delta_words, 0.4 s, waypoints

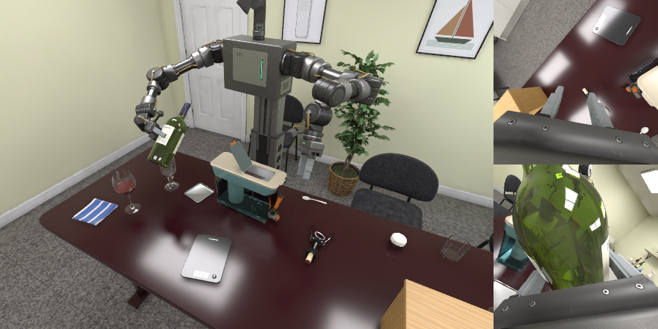R -351 594 1040, 78 13 -62, -31 -78 -55, 98. L 208 533 708, -18 89 -41, -14 39 91, 46. Base. Camera 1722, 1 57 82, 100 -2 0

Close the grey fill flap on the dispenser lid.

R left 29 up 12 away 20 tipaway 3 cw 9 tipright 2 close 10 L right 1 B500500500
